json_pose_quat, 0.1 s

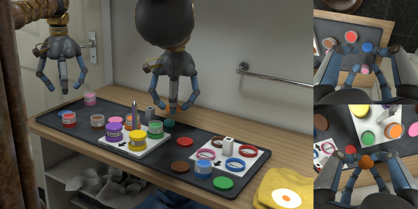R 612 -48 110, 1 0 -100, 91 42 1, 46, tips 0 -32 178, 33 0 178, 0 33 178, -32 0 178. L 540 348 122, 0 0 -100, -74 67 0, 61, tips 0 40 179, 41 0 179, 0 -40 179, -40 0 178. Base. Camera -342 -539 571, 80 46 -39, 50 -86 1
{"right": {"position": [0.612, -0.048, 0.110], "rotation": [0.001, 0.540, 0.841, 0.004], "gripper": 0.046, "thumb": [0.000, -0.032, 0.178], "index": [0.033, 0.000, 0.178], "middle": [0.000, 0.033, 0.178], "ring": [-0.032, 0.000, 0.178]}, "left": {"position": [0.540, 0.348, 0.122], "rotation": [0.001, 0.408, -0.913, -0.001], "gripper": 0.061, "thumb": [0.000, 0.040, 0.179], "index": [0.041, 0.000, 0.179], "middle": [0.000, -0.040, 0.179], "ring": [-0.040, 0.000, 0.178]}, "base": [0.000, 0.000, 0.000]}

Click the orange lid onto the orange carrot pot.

{"right": {"position": [0.597, -0.012, 0.136], "rotation": [-0.002, 0.594, 0.804, 0.001], "gripper": 0.031, "thumb": [0.000, -0.026, 0.175], "index": [0.022, 0.000, 0.174], "middle": [0.000, 0.024, 0.174], "ring": [-0.023, 0.000, 0.174]}, "left": {"rotation": [0.000, 0.408, -0.913, -0.001], "thumb": [0.000, 0.041, 0.179], "middle": [0.000, -0.041, 0.179]}}
